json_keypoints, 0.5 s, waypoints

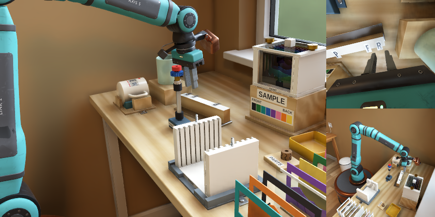R 695 -127 845, 13 -2 -99, 17 99 0, 25. Base. Camera -186 -886 1214, 65 67 -36, 70 -71 -7
{"arm": {"points": [678.9, -124.1, 963.9, 691.3, -148.6, 845.0, 698.7, -104.6, 845.1]}, "base": [0.0, 0.0, 0.000]}

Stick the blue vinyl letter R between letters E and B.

{"arm": {"points": [679.0, -123.1, 941.0, 691.7, -148.0, 822.2, 699.0, -104.0, 822.2]}}
